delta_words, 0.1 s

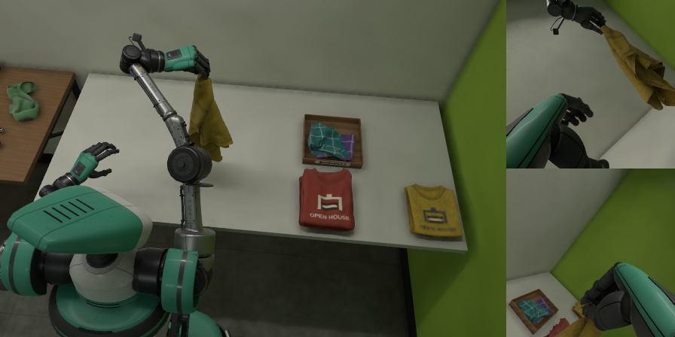R -128 917 989, 54 82 16, 79 -57 24, 0, tips 13 39 124, 21 49 125, 3 50 127, -13 47 121, -27 49 109. L -455 1237 882, 52 56 64, -37 83 -43, 70, tips 15 -4 124, 21 -89 126, 4 -89 125, -13 -89 122, -27 -91 108. Base. Camera 2262, 2 82 57, 100 -2 0

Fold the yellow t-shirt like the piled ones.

R near 1 cw 2t507538478i497477488m502485491r500501500l500501500 L near 1 open 1t500500500i500500500m500500500r500500500l500500500 B500500500
